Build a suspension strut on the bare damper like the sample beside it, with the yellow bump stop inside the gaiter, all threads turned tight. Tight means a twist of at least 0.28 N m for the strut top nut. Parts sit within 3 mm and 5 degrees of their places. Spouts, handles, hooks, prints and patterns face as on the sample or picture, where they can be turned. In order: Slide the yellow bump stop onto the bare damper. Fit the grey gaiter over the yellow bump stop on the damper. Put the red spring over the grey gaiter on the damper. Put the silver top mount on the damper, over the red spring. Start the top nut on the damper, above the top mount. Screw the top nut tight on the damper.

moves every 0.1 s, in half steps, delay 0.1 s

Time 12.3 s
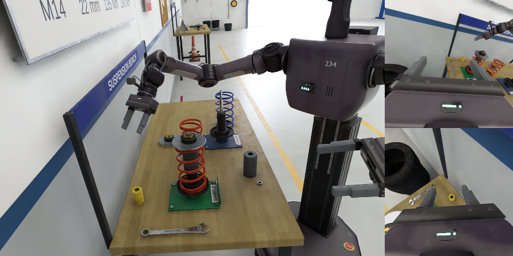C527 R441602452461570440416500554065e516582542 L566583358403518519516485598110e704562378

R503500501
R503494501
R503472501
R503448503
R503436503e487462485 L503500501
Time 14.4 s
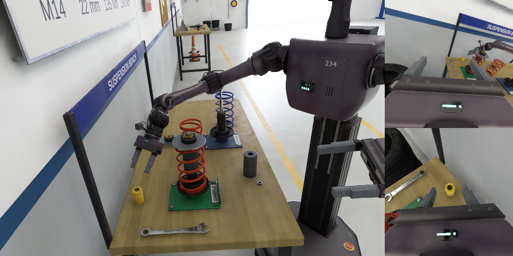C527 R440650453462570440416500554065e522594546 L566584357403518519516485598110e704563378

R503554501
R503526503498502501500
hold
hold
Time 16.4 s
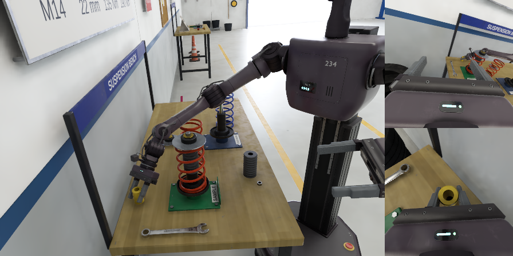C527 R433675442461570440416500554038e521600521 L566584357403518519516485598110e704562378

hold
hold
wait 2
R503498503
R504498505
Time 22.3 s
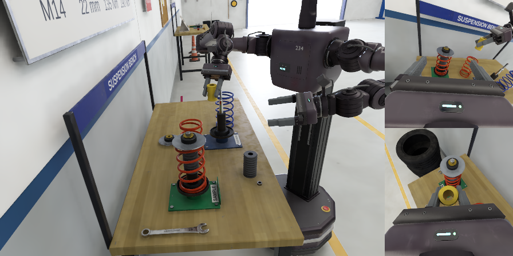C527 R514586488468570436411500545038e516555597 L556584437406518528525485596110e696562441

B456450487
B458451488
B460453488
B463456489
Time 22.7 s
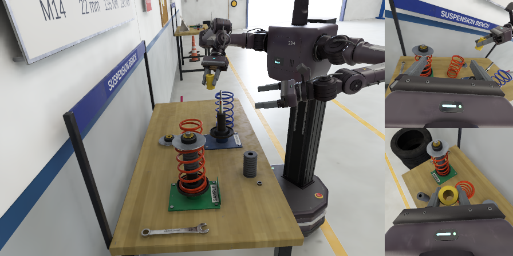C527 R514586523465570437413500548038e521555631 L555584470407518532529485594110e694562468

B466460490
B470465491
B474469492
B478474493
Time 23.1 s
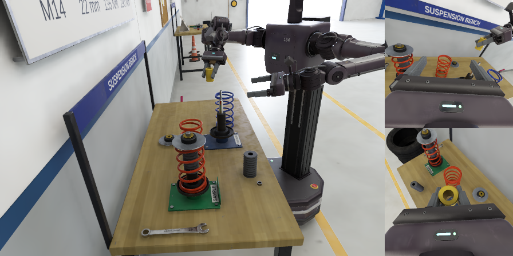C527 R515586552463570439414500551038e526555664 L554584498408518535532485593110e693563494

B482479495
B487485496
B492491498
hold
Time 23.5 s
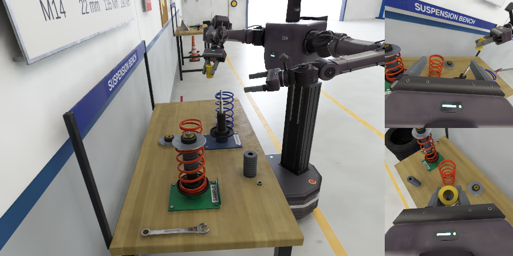C527 R516586563463570439415500553038e529555675 L554584509408518536533485593110e693563503

hold
hold
hold
hold
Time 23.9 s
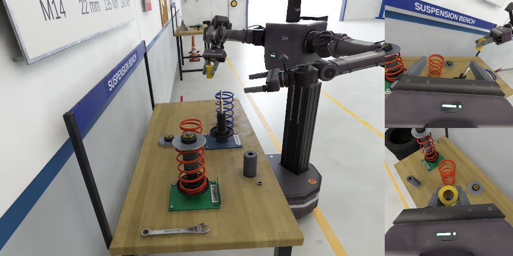C527 R516587562463570439415500553038e529555675 L554584507408518536533485593110e693563503

hold
hold
hold
hold
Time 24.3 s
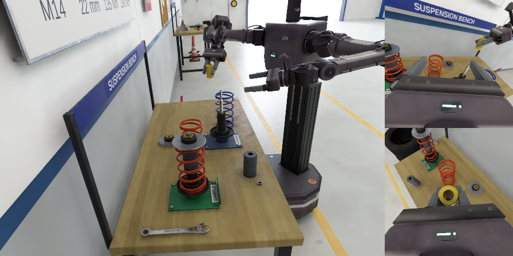C527 R516586563462570439415500553038e529555675 L554584508408518536533485593110e693562503

hold
R497518511
R493536517500502500500
R491542518498504501500
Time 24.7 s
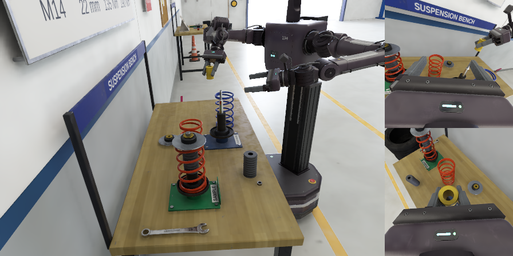C527 R515591564462570440415500553038e529557677 L554584508408518536534485593110e693562503

R491538518
R497522511500502500500
hold
hold
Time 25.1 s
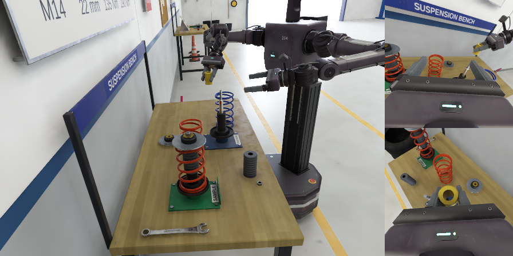C527 R514596566461570440416500555038e529560679 L554584508408518536534485593110e693562503

R501498502
R502498499
R517494486
R534490468
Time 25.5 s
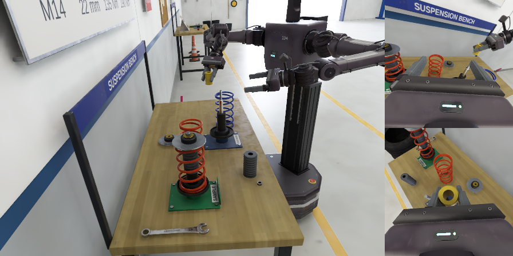C527 R515596565461570440416500555038e529560679 L554584508408518536533485593110e693562503

R543490457501500502500
R546496452
R543508457
R536518468
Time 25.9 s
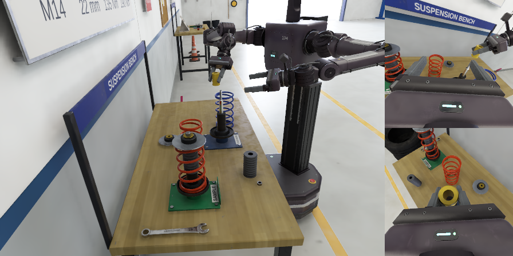C527 R525596554460570440416499554038e528558664 L554584508408518536533485593110e693562503

R520528483
R507536496
R501548504
R501558504
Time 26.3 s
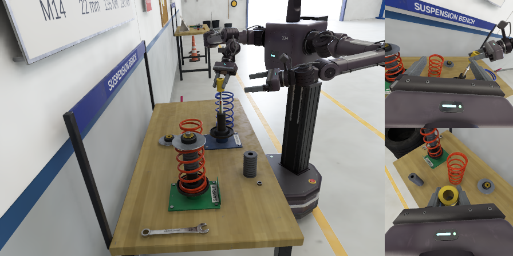C527 R528602551460570440416499554038e528561661 L554584508408518536533485593110e693562503

R501562502
R501566504
R501568504e499526511
R499570504e502526508
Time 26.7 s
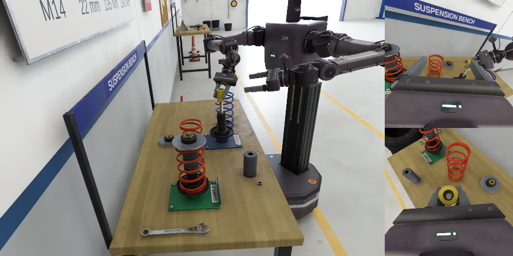C527 R528615551460569440416499555038e528568663 L554584508408518536534485593110e693562503

R499588504
R499586504
R499570504
R499556504
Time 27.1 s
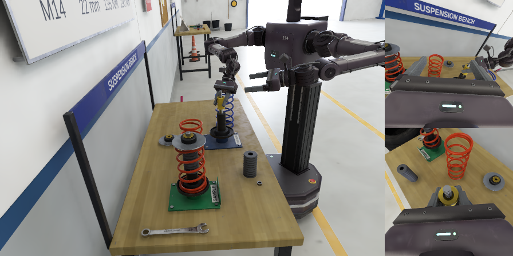C527 R528627551460568439416500555038e529573665 L554584508408518536534485593110e693563503

R499550504
R499548504
R499542504
hold
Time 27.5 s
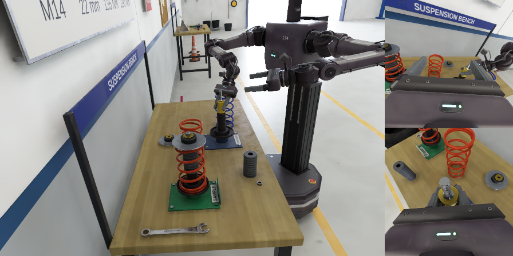C527 R528631551460568439416500555038e529575665 L554584508408518536534485593110e693563503

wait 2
R499516504504500499504
R501506504504500499522
R501504504
hold
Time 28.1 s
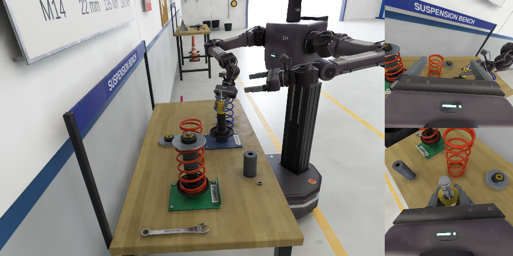C527 R528631551460569440416499555038e529575665 L554584508408518536533485593110e693563503

hold
hold
hold
hold
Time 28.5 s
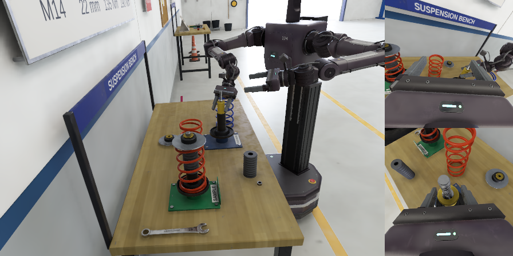C527 R528632551460570440416499555060e529575665 L554584508408518536533485593110e693563503

hold
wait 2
R499498503
hold
R499500503
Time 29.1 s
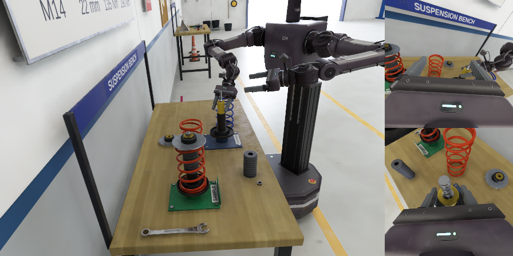C527 R528632551460570440416499555060e529575665 L554584508408518536533485593110e693563503

R499500503
hold
hold
R512482517 L502524493496490495500
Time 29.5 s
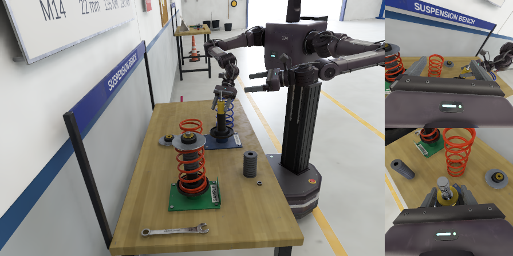C527 R527632551460570440416499555060e529575665 L554584508408518536533485593110e693563503

R521464535 L503552484492482488496
R524454543 L506568479490476482500
R520450544 L507576477492472480489
R507444548 L506580473492472480500
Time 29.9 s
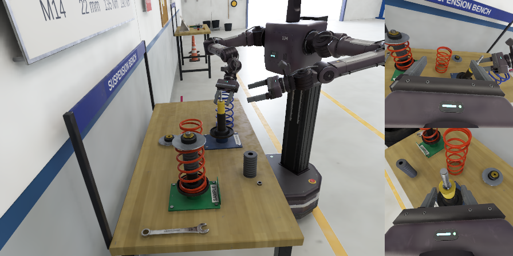C527 R532623559460570440416499555060e528571670 L555598503407531518515488598099e694562503

R490442554 L506582473492472480493
R467446561 L507580475493472479500
R452452567 L509580474495472478493
R440466569 L511580474497470478500
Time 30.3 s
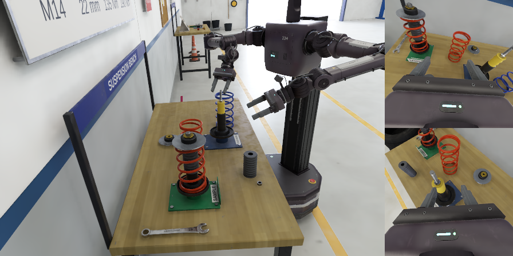C527 R525611572460570440416499555060e530566685 L556617496412547497492492599085e692566502

R430480566e526486582 L509578476497470478497
R430490564e528490577 L509578476499472477500
R433494561 L511580474501472477500
R447498550 L513580473501470477500
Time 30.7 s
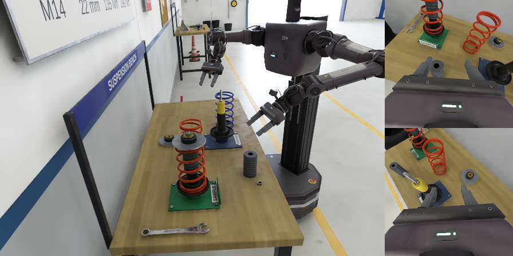C527 R510608586460570440416499555060e536564702 L558635490424561478469496595082e686574501

R464498539 L511576476502472479500
R482498522 L510568480503476482500
L510556484503480484500
L508532491503488491500
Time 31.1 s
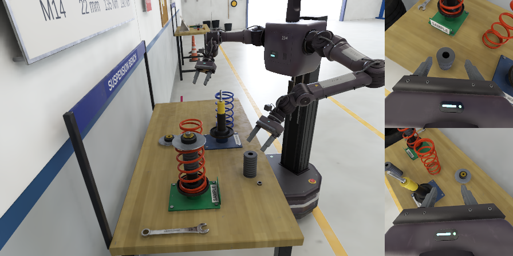C527 R505608591460570440416499555060e539564707 L560651485439572466451500587082e678582500

hold
hold
hold
R501500502
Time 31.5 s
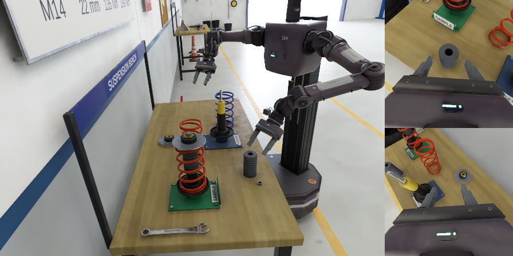C527 R505608591460570440416499555060e539564707 L561652485440573466450500587082e677583500

hold
L500498500
L498498501
hold
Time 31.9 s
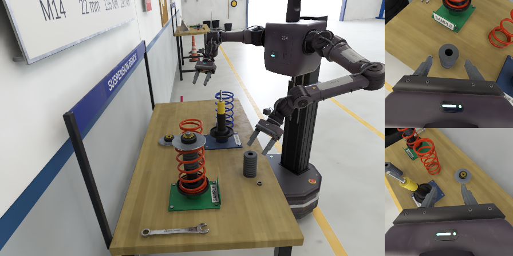C527 R505608591460570440416499555060e539564707 L560652484440573466450500587082e677583500

hold
hold
L492510496
L484524488
L478532484500498500500
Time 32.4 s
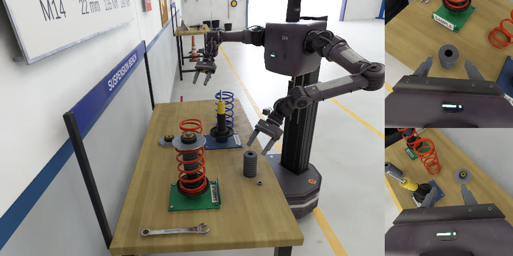C527 R505608591460570440416499555060e539564707 L560653484440573466450500587082e676584500

L476534484
L477530486
L479524488498500501472
L482522489
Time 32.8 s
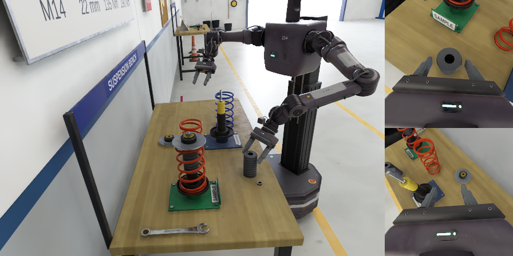C527 R505608591460570440416499555060e539564707 L554660480441573465449500586082e670589501

L482522491e471514503
L491514497e479506500
L497500499500500500500
hold
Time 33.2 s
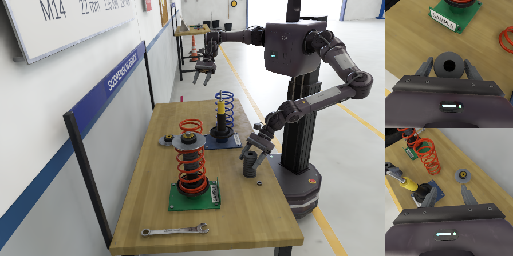C527 R505608591460570440416499555060e539564707 L550665478441573465450500586062e666591501

hold
hold
hold
L501470504500500500495
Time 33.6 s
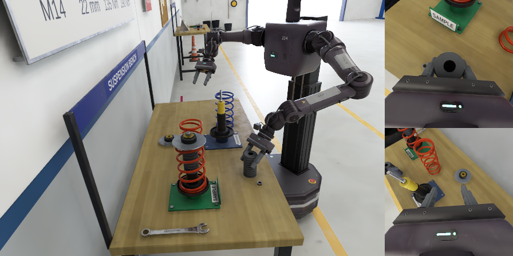C527 R505608591460570440416499555060e539564707 L550665478441573465450500586057e666591501

L500440508
L498418521500504500500
L493406538500508500500
L491404545499510498500
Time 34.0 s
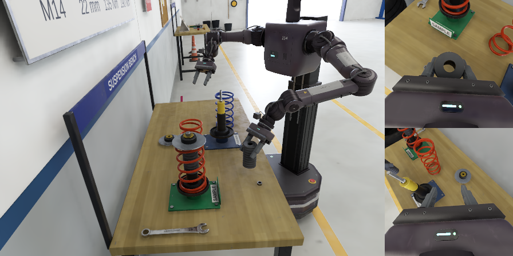C527 R505608591460570440416499555060e539564707 L549648483440573467452500588057e668586500

L490406549500510500500
L491406551500510500500
L490408555500510500500
L489410560500510500500
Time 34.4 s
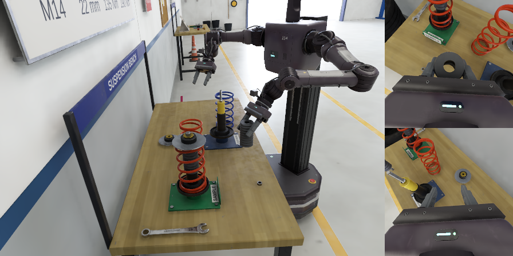C527 R505608591460570440416499555060e539564707 L547628494437572472459500591057e665582498

L488412562500508500500
L487414565500508500500
L486418569500510500500e437472499
L485420574501510497500e441450491
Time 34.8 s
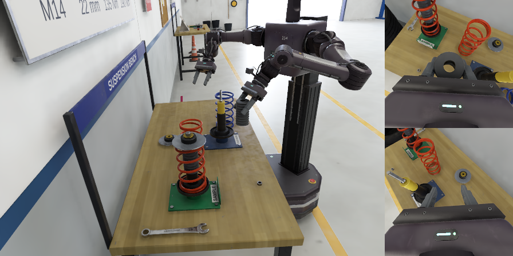C527 R505608591460570440416499555060e539564707 L544611506435572475465500594057e658580497

L485422574500510500500e442434497
L485424574500510500500e448426500
L487428573500510500500e449426505
L490440562500508500500e457434509
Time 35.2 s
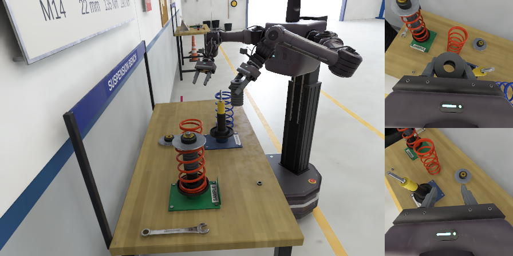C527 R505608591460570440416499555060e539564707 L540592524434572481473501596057e643562497

L493454546500506500500e472440511
L498474526e485466507
Le494492502
hold
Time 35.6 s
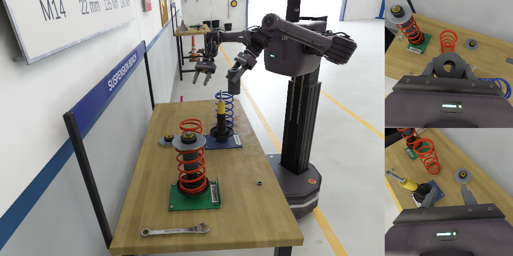C527 R504608591460570440416499555060e539564707 L539586531434573482475501597057e640554498

hold
hold
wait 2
L504498501
hold
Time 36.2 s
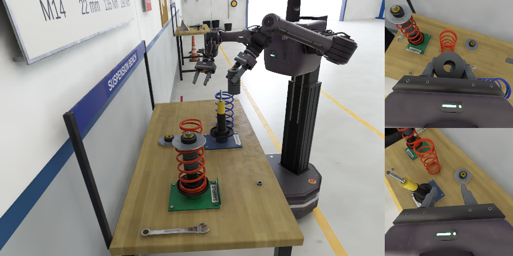C527 R505608591460570440416499555060e539564707 L539586531433573483475501597057e640554498

hold
hold
L489494524e476476512
L472490553e455452523
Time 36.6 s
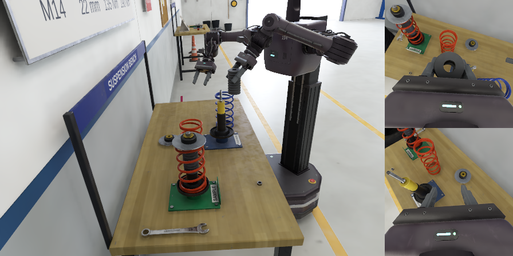C527 R505608591460570440416499555060e539564707 L538586533433573483475500597057e638552499

L463488575e438436536
L457492583502500499500e437430545
L461504577e442438550
L470516564500500500500e453454544
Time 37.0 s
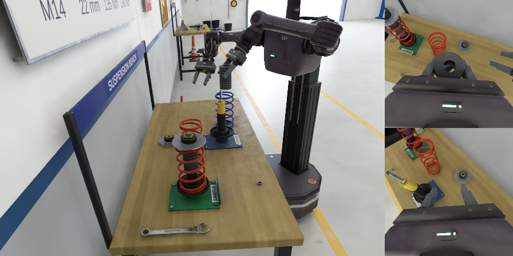C527 R504608592460570440416499555060e539564707 L529586550434573483475500597057e625538508

L482532537e472468532
L496550514e489490512
L504570501e491520497
L506586498e484544490
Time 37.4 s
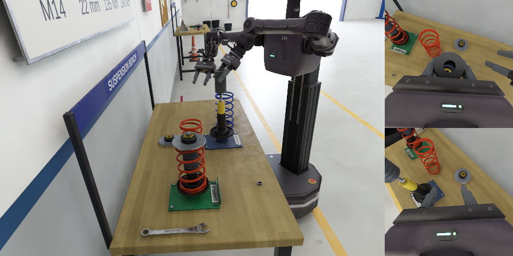C527 R505608592460570440416499555060e539564707 L526597555434573483475500597057e621535512

L502592499e482558489
L503594501
L504592501
L504588501
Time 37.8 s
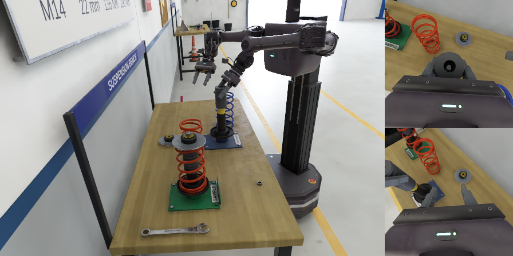C527 R504608591460570440416499555060e539564707 L526616555434573483475500597057e618544511

L504570499
L504550499
L504534501
L504522501
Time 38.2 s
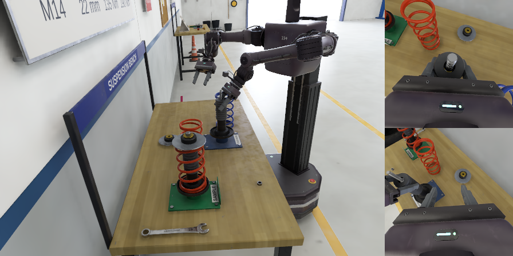C527 R504608591460570440416499555060e539564707 L526630555434573483475500597057e616553510

L504510499
hold
hold
hold
L504502499499500498522
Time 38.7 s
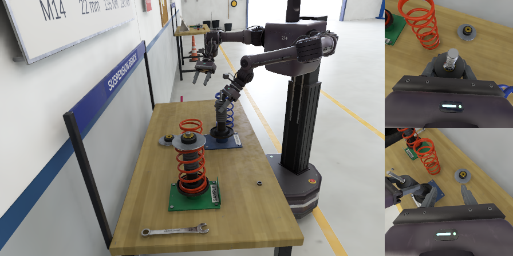C527 R505608592460570440416499555060e539564707 L526632555433573483475500597057e616554510

hold
L503500501502500499500
hold
hold
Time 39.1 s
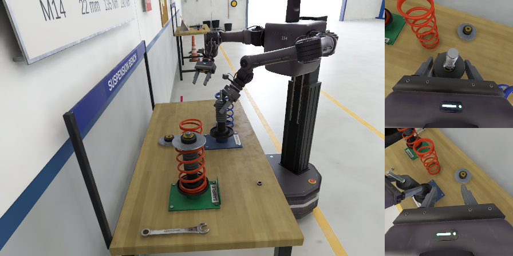C527 R504608591460570440416499555060e539564707 L526632555434573483475500597079e616554510

L504498499
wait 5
L504498499
hold
hold
hold
L520480504
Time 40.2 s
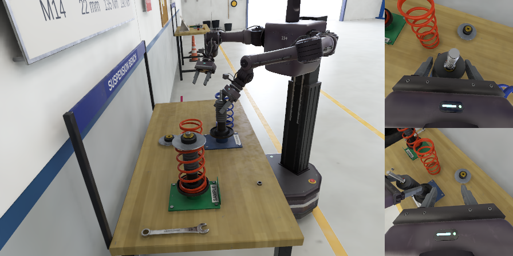C527 R504608591460570440416499555060e539564707 L526632555434573483475500597079e616554510

L540458508e515474493
L547440508
L545430505
L537418497498500501500
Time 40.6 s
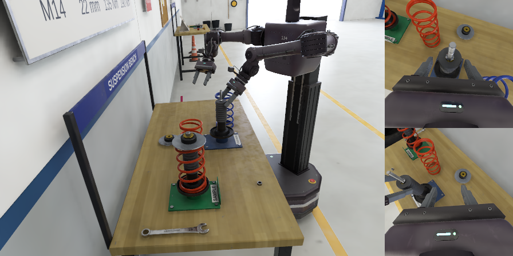C527 R505608591460570440416499555060e539564707 L534622556434573483475500597079e619549508

L527404487498500501507
L519398479500502500500
L512398471501502502513e548458491
L499410463
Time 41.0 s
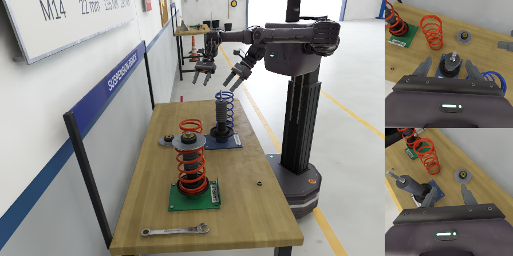C527 R504608591460570440416499555060e539564707 L539601553433572483476500597091e627541506

L484426455500500500505
L464460446500500500500
L448492441499500503506
L438526442499502503500
